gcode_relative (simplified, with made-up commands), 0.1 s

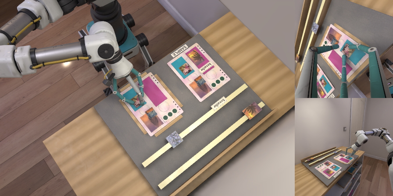R 582 -142 45, 57 7 -82, -81 -10 -58, 38, tips 0 -26 199, 21 14 199, -22 14 199. Base. Camera 861 -271 997, -27 16 -95, 52 85 0

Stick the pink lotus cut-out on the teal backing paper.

G91 G1 X5.9 Y8.3 Z14.7 A0.0 B0.0 C0.0 S81.4
M100 (thumb) 0.0 -5.7 0.0
M100 (index) 5.7 2.3 -0.7
M100 (middle) -3.9 1.8 -0.6
